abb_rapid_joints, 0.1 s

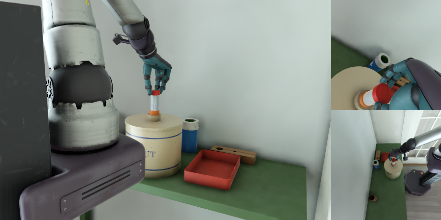R joints -72 19 -55 115 5 19 17, 497 164 283, 1 -1 -100, 100 3 1, 32, tips 16 22 124, 24 69 125, 6 70 124, -10 43 56, -22 42 51. Torso joints 800. Base. Camera -278 -438 445, 79 57 -23, 59 -81 3
MoveAbsJ [-72.3,19.1,-55.1,114.9,5.4,18.6,17.3], vmax, fine, tool0;
g_MoveTo 32.5;
Set_thumb [15.6,22.0,124.3];
Set_index [24.3,69.2,125.3];
Set_middle [6.1,69.8,124.4];
Set_ring [-9.8,42.6,56.1];
Set_little [-21.7,41.6,50.8];
Set_torso [799.7];
Set_base [0.0,0.0,0.0];

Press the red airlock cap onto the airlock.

MoveAbsJ [-72.2,19.0,-55.0,114.7,5.4,19.0,17.2], vmax, fine, tool0;
g_MoveTo 38.2;
Set_thumb [15.6,18.0,124.3];
Set_index [24.3,73.3,125.3];
Set_middle [6.1,73.8,124.4];
Set_ring [-10.0,42.4,56.0];
Set_little [-21.0,40.7,51.2];
Set_base [-0.1,0.0,0.0];
